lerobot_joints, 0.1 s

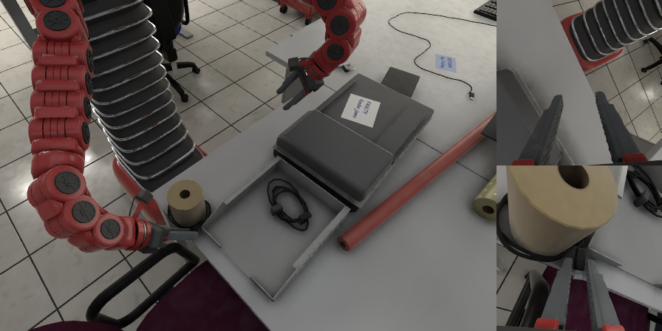R joints 12 23 10 1 48 -30 28, 665 -236 27, 18 66 -73, 88 23 42, 18. L joints -10 34 13 -5 -2 -37 58, 576 202 167, -47 -16 -87, -85 34 40, 44. Torso joints 670. Camera 981 -352 730, -42 43 -80, 69 72 2
{"right_j1.pos": 12.1, "right_j2.pos": 22.7, "right_j3.pos": 10.5, "right_j4.pos": 1.1, "right_j5.pos": 48.1, "right_j6.pos": -30.1, "right_j7.pos": 27.8, "right_grip.pos": 23, "left_j1.pos": -10.2, "left_j2.pos": 34.0, "left_j3.pos": 12.7, "left_j4.pos": -5.0, "left_j5.pos": -2.3, "left_j6.pos": -36.7, "left_j7.pos": 58.3, "left_grip.pos": 55, "t1.pos": 670.1}

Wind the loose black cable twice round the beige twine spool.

{"right_j1.pos": 11.8, "right_j2.pos": 22.6, "right_j3.pos": 10.6, "right_j4.pos": 1.3, "right_j5.pos": 48.3, "right_j6.pos": -30.1, "right_j7.pos": 27.9, "right_grip.pos": 31, "left_j1.pos": -10.2, "left_j2.pos": 34.0, "left_j3.pos": 12.7, "left_j4.pos": -5.1, "left_j5.pos": -2.3, "left_j6.pos": -36.7, "left_j7.pos": 58.3, "left_grip.pos": 55, "t1.pos": 670.0}
